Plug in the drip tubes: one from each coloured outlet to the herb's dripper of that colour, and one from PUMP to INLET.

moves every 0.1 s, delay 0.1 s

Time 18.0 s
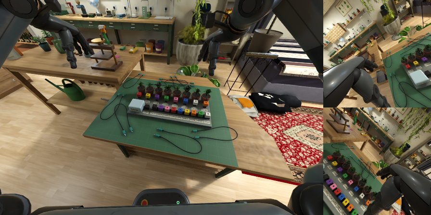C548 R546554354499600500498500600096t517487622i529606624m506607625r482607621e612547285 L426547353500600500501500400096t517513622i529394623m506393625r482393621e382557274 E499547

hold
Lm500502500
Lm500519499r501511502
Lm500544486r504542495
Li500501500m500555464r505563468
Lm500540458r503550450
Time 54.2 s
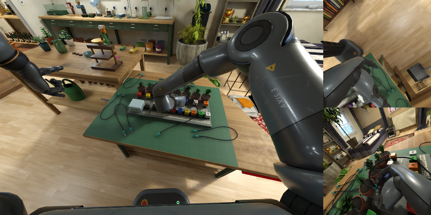C548 R524618379488551585598521501000t517534608i525557609m506545563r486543556e549524309 L394572348520557580505418558071t517513622i529395623m506457575r487460567e377530240 E499547

Rt501510495i499489492
R500503500t502512495i499487492
Rt502514494i499486491
Rt503516492i499484489
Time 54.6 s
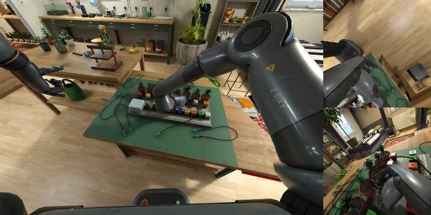C548 R524618379488551585598521501000t517534607i525556608m506545563r486543556e550524309 L394572348520557579505418558071t517513622i529395623m506457575r487460567e377530240 E499547

R500505500t504524486i498478482r500500501
R500508500t505527483i498476479
R501508500t506528483i498475479
R501507499
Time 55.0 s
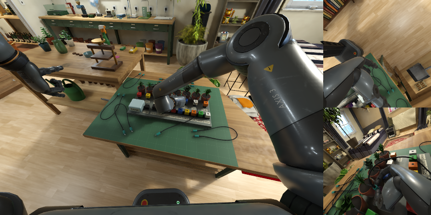C548 R524619379488551585598521501000t515534607i525556608m506545563r486543557e549525309 L394572348520557580505418558071t517513622i529395623m506457575r487460567e377530240 E499547

hold
hold
hold
R501509499
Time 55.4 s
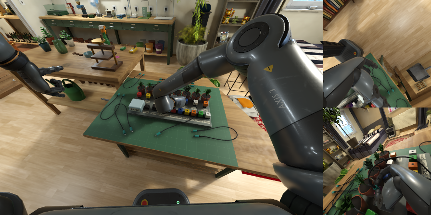C548 R524619379488551585598521501000t515534607i525556609m506545563r486543557e549525309 L394572348520557580505418558071t517513622i529395623m506457575r487460567e377530240 E499547

R501511499
R501513499
R502514498t507528481i498475480
R502514499
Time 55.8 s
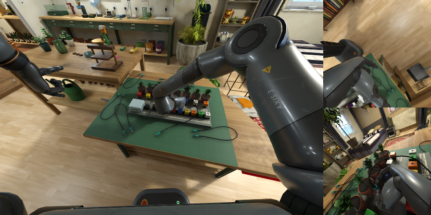C548 R524620379488550586598521501000t516534607i525556609m506545563r486543557e549526310 L394572348520557580505418557071t517513622i529395623m506457575r487460567e377530240 E499547

R501514498
hold
R501513499498500500500
hold
hold
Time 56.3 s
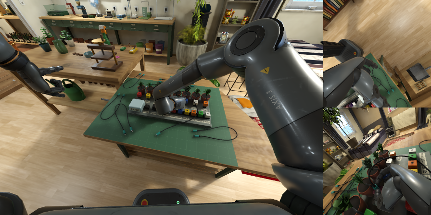C548 R524620379488550586598521501000t517535607i525556609m506545563r486543557e549526310 L394572348520557580505418557071t517513622i529395623m506457575r487460567e377530240 E499547

R501506499499500500500t503515492i499486491
R500501500500500500500t500499500i500499500
R500500500i500501500
R500499500t500498500i500502500
R500498500t500498500i500503500
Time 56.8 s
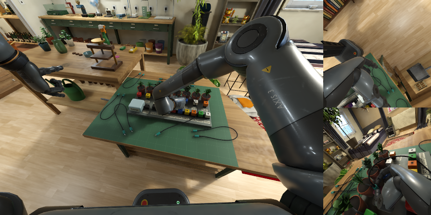C548 R524620378488550586598521501001t516533607i525557610m506545563r486543557e549525309 L394572348520558579505418558071t517513622i529395623m506457575r487460567e377530239 E499547

R500496499t500497500i500503500
R501492497t500496500i500503500
R501486495t500499500i500503500m500499503r500499503
R501477494t501500500m500500506r500498506
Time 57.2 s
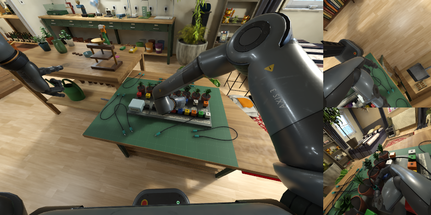C548 R524618377488550586598521501006t516530607i525561610m506545563r486543557e550523307 L394572348520558579505418558071t517513622i529395623m506457575r487460567e377530239 E499547

R501473494m500500506r500498506
R500482496t501501500m500500506r500499505
R500494498i500500499m500500505r500500504
Rm500499504r500500503
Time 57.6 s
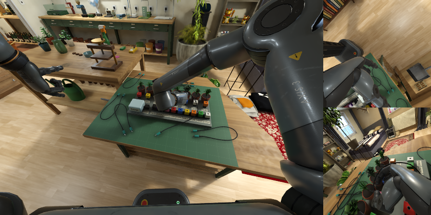C548 R524609375488550586598521501006t517531607i525562610m506544570r487540563e552517305 L394572348520557579505418558071t517513622i529395623m506457575r487460567e377530240 E499547

Rm500500503
hold
hold
hold
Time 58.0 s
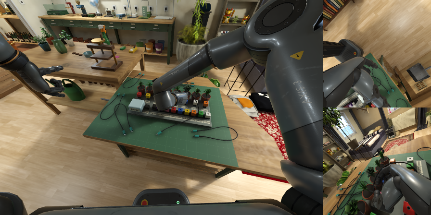C548 R524609375488550586598521501005t517531607i525562609m506544575r487540566e552517305 L394572348520557579505418558071t517513622i529395623m506457575r487460567e377530239 E499547

hold
R505490497501502499500
R511480492502504497500
R517472487503507496500
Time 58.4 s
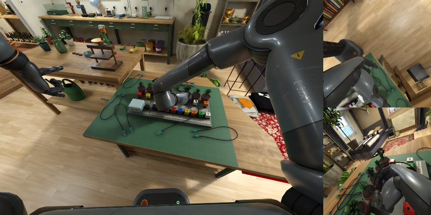C548 R526606374491549587598520499005t517531607i525562609m506544575r487540566e554514303 L394572348520558579505419558071t517513622i529395623m506457575r487460567e377530239 E499547

R521469484504509496500
R523468483504510495500
R524468481504511495500e505479485
R524469480504511495500
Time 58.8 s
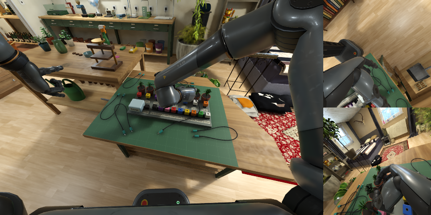C548 R535593367505545589598514487005t517531607i525562609m506544575r487540566e557505298 L394572348520557579505418558071t517513622i529395623m506457575r487460567e377530239 E499547

R524470478503511495500
R525473477503511495500
R526474476503512495500
R526476475502512495500
